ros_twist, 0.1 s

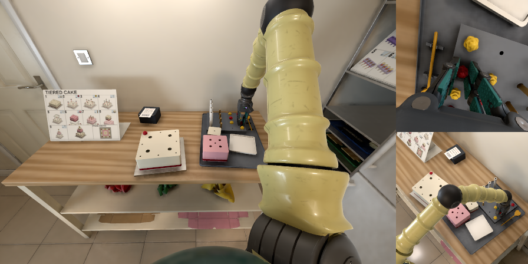R 606 -783 50, 0 0 -100, 66 75 1, 20. Base. Head -37 38. Camera 119 -53 616, 62 -48 -62, -61 -80 0

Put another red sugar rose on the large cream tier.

twist: {linear: {x: 0.000, y: 0.000, z: 0.101}, angular: {x: 0.00, y: 0.00, z: 0.00}}
gripper: {position: 0.014}
cmd_vel: {linear: {x: 0.000, y: 0.000}, angular: {z: 0.00}}
head: {pan: 0.00, tilt: 0.00}
